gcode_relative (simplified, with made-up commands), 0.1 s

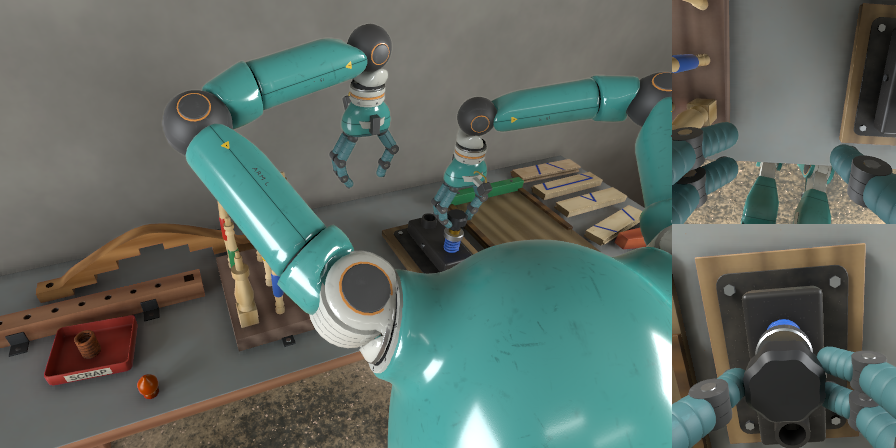R 454 -61 154, 0 -1 -100, -21 98 -1, 38, tips 0 -29 145, 12 27 146, -12 27 146. L 432 156 293, 1 -1 -100, 24 -97 1, 54, tips 0 36 145, 12 -35 146, -12 -35 147. Base. Camera -301 308 742, 79 -10 -61, -13 -99 0

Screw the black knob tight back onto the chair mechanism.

T1 G91 G1 X0.0 Y0.0 Z0.0 A0.0 B0.0 C-1.6 S40.9
T1 M100 (thumb) 0.0 -1.5 0.2
T1 M100 (index) 0.0 1.1 0.1
T1 M100 (middle) 0.0 1.2 0.1
T2 G91 G1 X0.0 Y0.0 Z0.0 A0.0 B0.0 C0.0 S55.0
